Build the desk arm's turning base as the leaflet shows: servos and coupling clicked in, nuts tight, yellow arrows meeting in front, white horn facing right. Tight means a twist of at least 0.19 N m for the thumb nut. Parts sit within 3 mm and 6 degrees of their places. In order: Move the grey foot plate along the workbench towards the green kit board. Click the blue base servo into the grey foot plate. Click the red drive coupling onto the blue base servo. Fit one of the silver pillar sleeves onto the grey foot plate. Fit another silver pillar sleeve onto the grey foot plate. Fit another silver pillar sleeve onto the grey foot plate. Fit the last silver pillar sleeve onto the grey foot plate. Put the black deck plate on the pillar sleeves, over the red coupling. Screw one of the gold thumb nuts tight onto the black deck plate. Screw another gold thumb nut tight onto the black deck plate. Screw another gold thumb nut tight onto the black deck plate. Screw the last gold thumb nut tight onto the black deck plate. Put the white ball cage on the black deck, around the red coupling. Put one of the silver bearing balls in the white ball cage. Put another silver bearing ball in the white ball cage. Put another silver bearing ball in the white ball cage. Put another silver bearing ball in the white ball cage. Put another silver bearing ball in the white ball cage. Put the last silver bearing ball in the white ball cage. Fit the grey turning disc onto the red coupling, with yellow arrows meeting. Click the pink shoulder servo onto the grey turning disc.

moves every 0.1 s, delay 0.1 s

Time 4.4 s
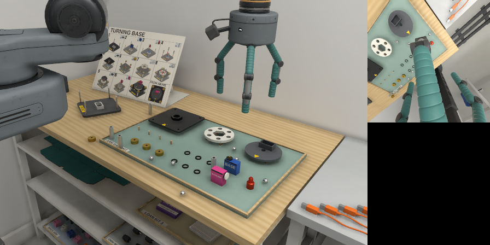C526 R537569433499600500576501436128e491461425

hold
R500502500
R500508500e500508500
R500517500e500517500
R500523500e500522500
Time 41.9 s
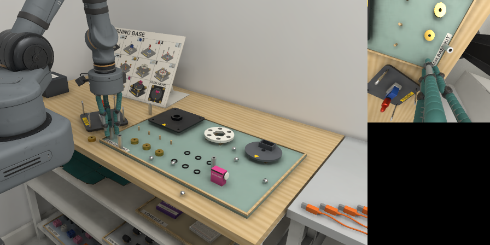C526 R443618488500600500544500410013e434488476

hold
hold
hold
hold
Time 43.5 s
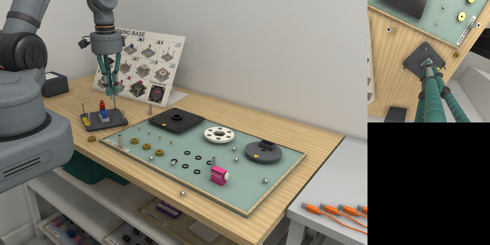C526 R437595526500600499544499410012e421489482

R492494553
R494506543
R496517531
R498520516
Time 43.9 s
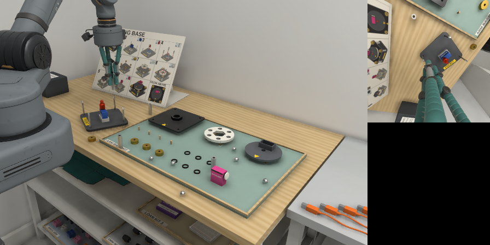C526 R434597545500600498544498410012e421499495

R500516505
R500509500501500500500
hold
hold
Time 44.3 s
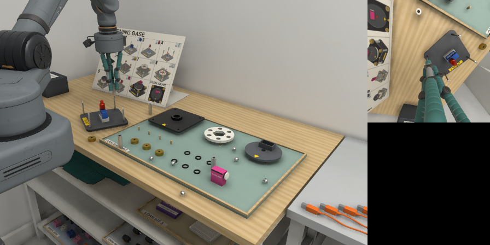C526 R434602546500600499544499410012e421501496

hold
R499501500
R499503501
R499504501
R499503500500500501500
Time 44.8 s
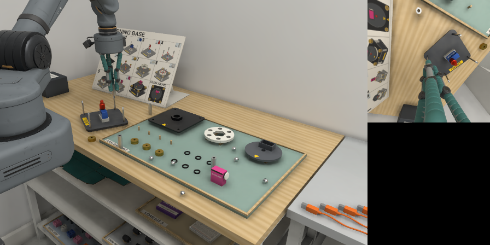C526 R434603546500600499544499410012e421502497

R500503500
R501505500
R500511500
R500517500
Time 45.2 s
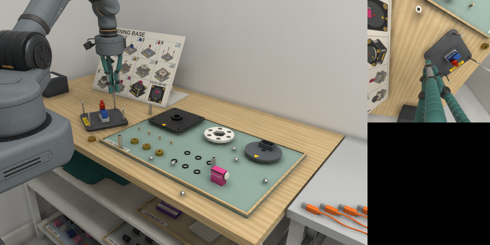C526 R434605546499600499544499410012e422503498

R500524500
R500527500
R500523500
R499516499
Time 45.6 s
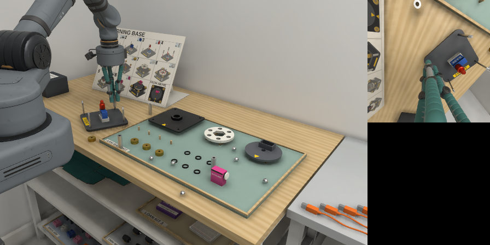C526 R434616546500600499544499410012e423508501

R499508499
R500502500
hold
hold
R500501500500500500511
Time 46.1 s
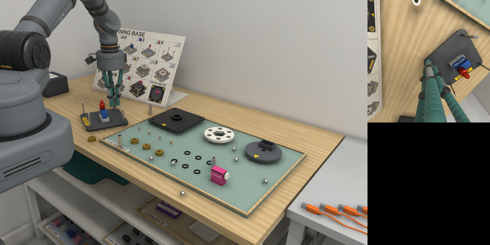C526 R434617546500600499544499410012e422509501

hold
hold
hold
hold
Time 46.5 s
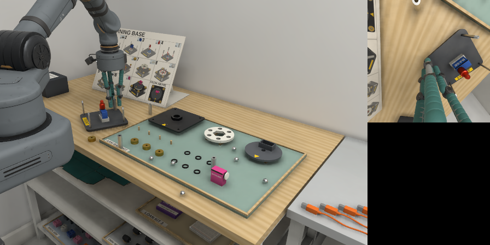C526 R434618546500600499544499410023e422509502

hold
R500495500
R500486500
R500474500
R501463500
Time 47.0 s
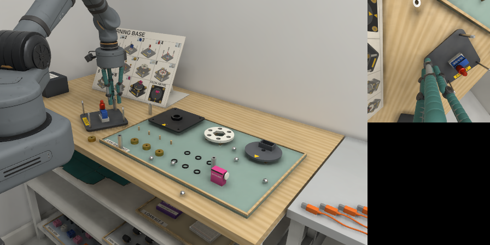C526 R434612546500600499544500410023e422505500

R509462500
R524471498
R537487496499500500504
R545503495
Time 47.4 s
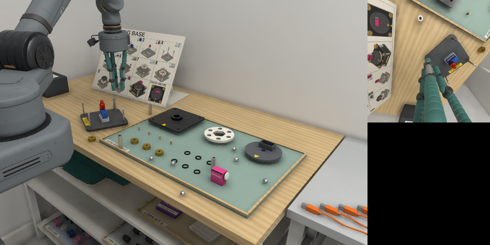C526 R443599545500600500544500410025e427500496

R546513494500500500500
R545516495
R540516495
R535514497
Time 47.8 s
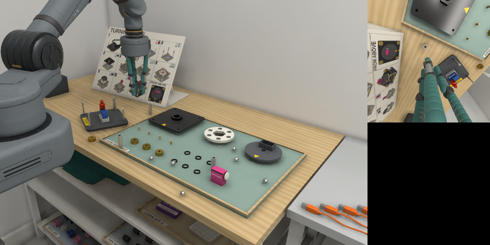C526 R461606543500600500544500410027e440505496

R525512498
R515510498
R507507499
hold
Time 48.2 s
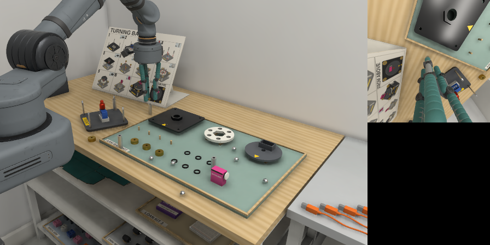C526 R469610542500600500544500410027e446509497

hold
hold
R499511500
R499523500
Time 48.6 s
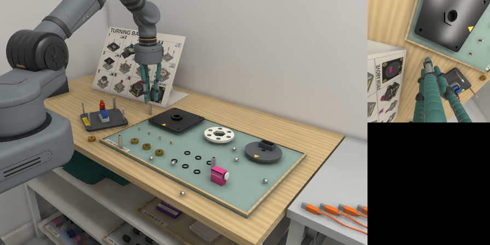C526 R469612543500600500544500410027e446509497

R499525500
R499519500
R499510500
R500503500
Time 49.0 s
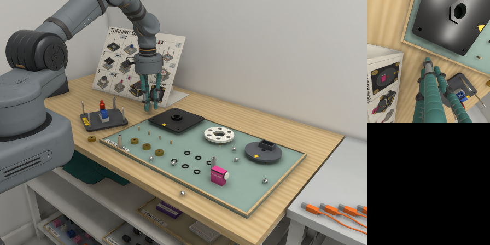C526 R469620543500600500544500410027e446514500

hold
R500500500500500500473
hold
hold
hold
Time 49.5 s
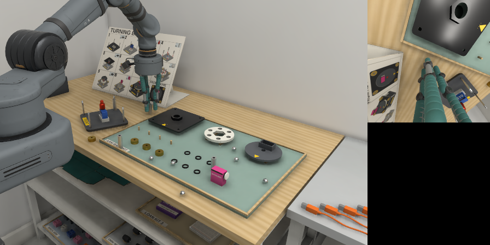C526 R469620543500600500544500410017e446514500

hold
hold
hold
hold
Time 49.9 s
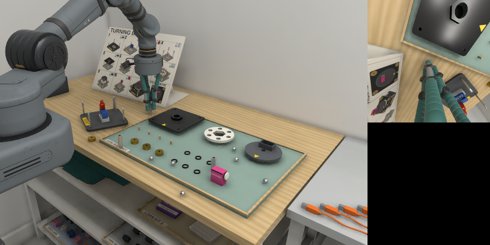C526 R469620543500600500544500410012e446514500

R500498500
R500490500
R499480499
R490469498
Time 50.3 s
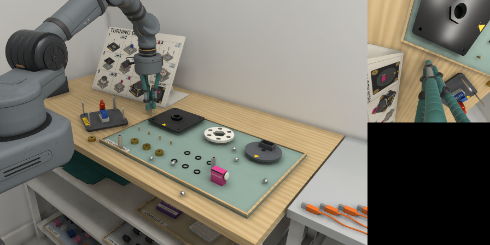C526 R469617543500600500544500410012e446511498

R479464497e479477490
R465469495
R455478494
R451484493
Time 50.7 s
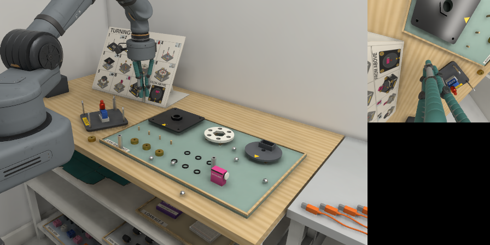C526 R458604541500600501544501410012e434501494

R450485493
R449486493
R449486492
R450487492
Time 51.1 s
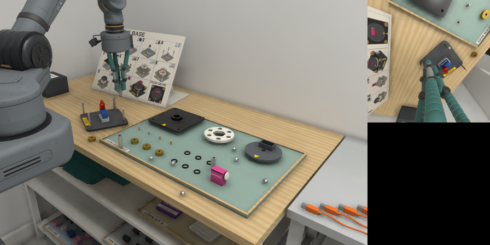C526 R436598538500600500544500410012e419493489

R450487493
R450490493
R452496493
R464509495
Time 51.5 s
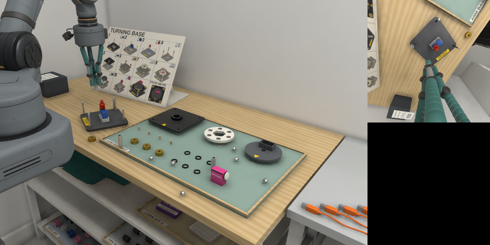C526 R415593534500600500544500410012e406489485

R479520497
R491521499
R498515499
R500507500
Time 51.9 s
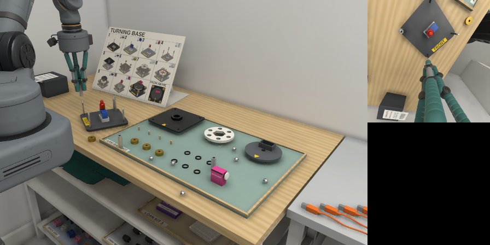C526 R407600533500600499544499410012e403492487

R500502500
hold
hold
R501502499
R501505499
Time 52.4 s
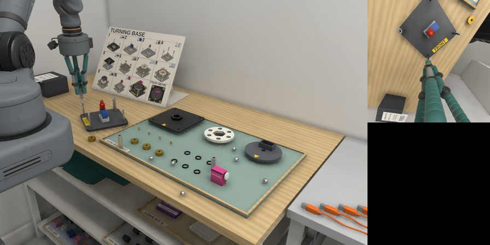C526 R407601533500600500544500410012e403492487

R501505499
R500504500
R500503500
R500505500
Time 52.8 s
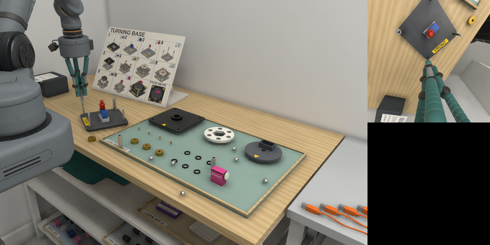C526 R407603533500600499544499410012e403493488

R500511500
R500517500
R500524499
R500527500
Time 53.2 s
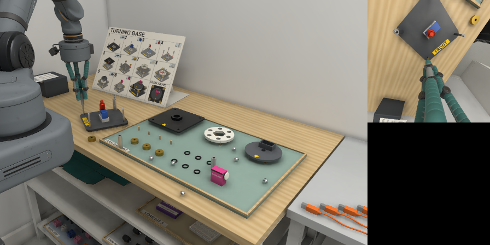C526 R407609533500600499544499410012e403496491

R500523500
R500516500
hold
R500502499
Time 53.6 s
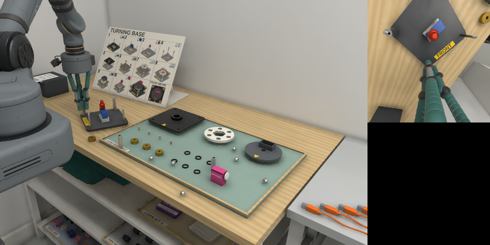C526 R407617533500600499544499410012e403500494

hold
hold
R500501500500500500511
hold
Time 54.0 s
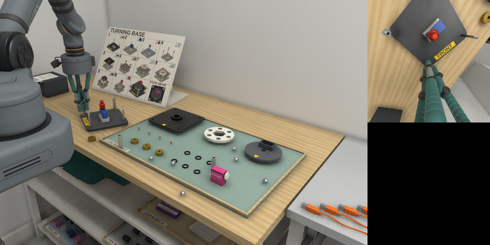C526 R407617533500600500544500410013e403500494

hold
hold
R499498500
R500490500
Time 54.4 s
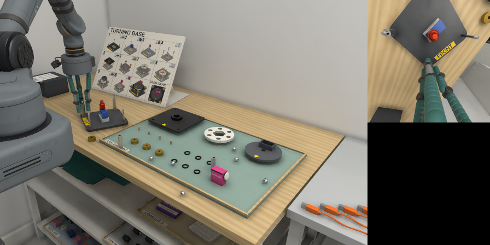C526 R407617533500600500544500410023e403500494

R500479500
R501465500
R502457497
R512463486
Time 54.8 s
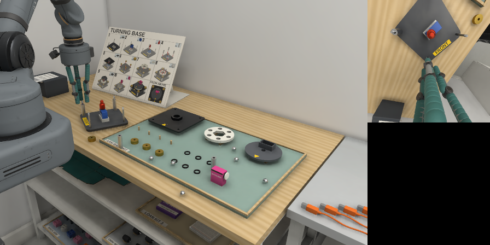C526 R407604532500600500544500410023e403493488

R522476472499500500504
R530490463
R532501459e514488477
R532506458e515491480
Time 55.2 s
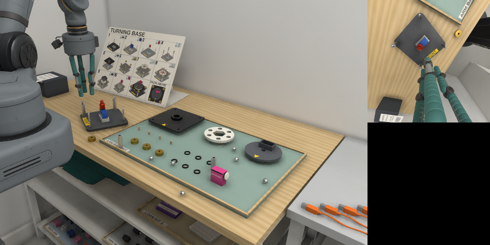C526 R419598518500600500544500410027e409485477

R531507459e516492482
R533507459e518493484
R533507458
R532507458
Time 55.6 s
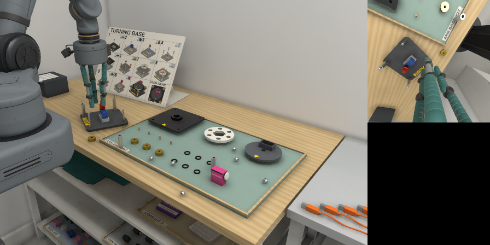C526 R432601500500600500544500410027e416481469

R531507459
R531507460e516498485
R531507461e513502485
R526507464e513504487
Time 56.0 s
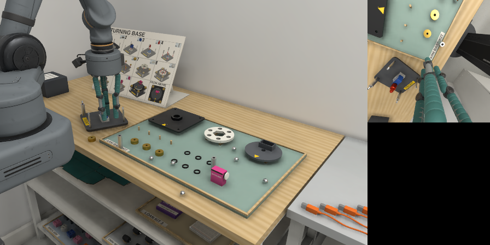C526 R445605483499600501544501410027e424480462

R522507471e512505490
R515508481e509506495
R509507489
R504504495
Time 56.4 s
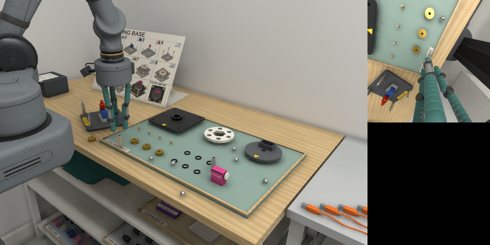C526 R452608474500600501544501410027e429482459

hold
hold
hold
R499508500
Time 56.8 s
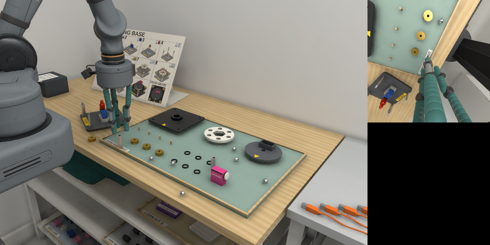C526 R452608474500600500544500410027e430482459

R499516500e505510505
R500520500e507514506
R500519500e510512507
R500516500
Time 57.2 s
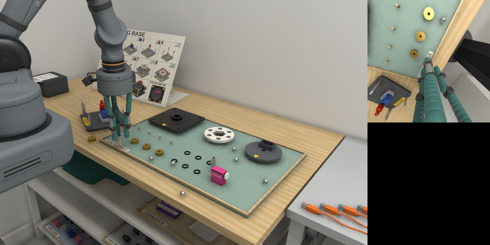C526 R452615474500600500544500410027e434488462

R500511500
R500505500
hold
R500500500
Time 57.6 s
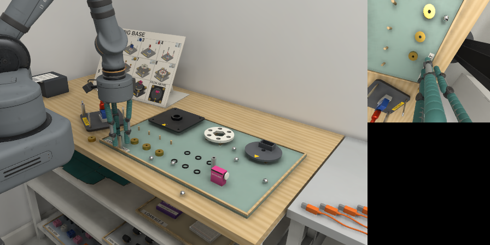C526 R452619474500600500544500410027e435490463

R500500501500500500473
hold
R500500500
hold
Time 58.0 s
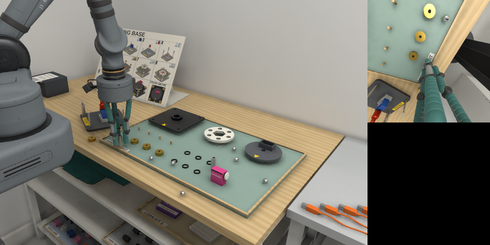C526 R452619474500600500544500410013e435490463

hold
hold
hold
hold
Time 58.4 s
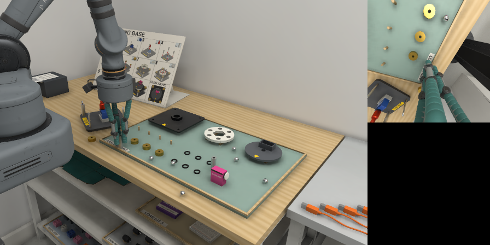C526 R452619474500600500544500410012e435490463

R500498500
R500490500
R500481502
R499472509500498500500
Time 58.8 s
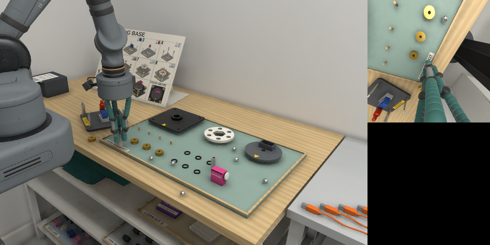C526 R452614474500600500544500410012e433487461

R498467520500496500500
R496473533500496500500
R495482544500496501500
R494489550500495501500
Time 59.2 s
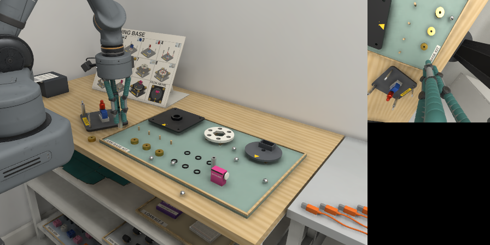C526 R451603487501600499549499413012e424483463

R494492551500495501500
R494493550501496500500
R494495548501496500500
R494498542501496500500
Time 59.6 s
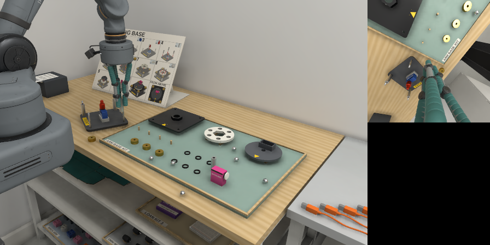C526 R448599508500600498555499416012e423487473

R496501535501496500500
R497504523501497500500
R498506512501498500500
R500505505
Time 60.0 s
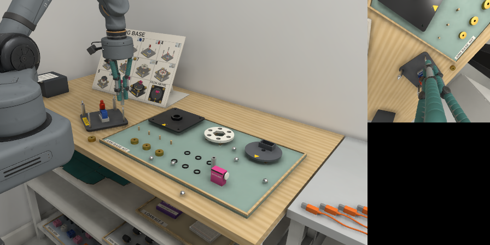C526 R447601518500600498558499419012e424491480

hold
hold
hold
R499502501
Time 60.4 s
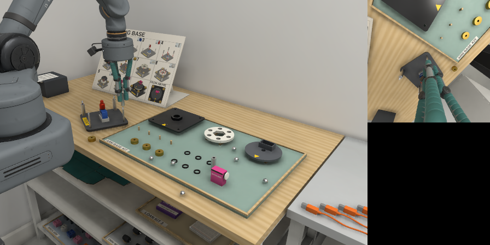C526 R447601519500600499559499419012e424491480

R499504502501500501500
R500505502
R501504501
R500504500
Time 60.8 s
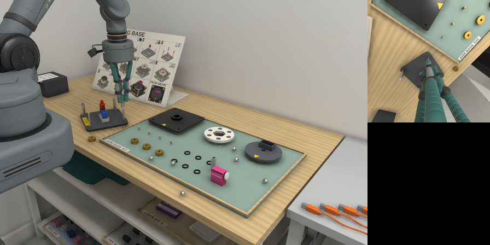C526 R447603520500600500559500419012e425492481

R500505500
R500511500
R500517500
R500524500
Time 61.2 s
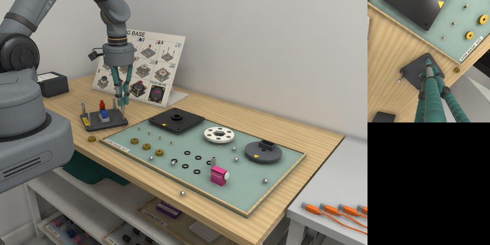C526 R447608520499600500559500419012e426494483

R500527500
R499523500
R499515500
R500507499
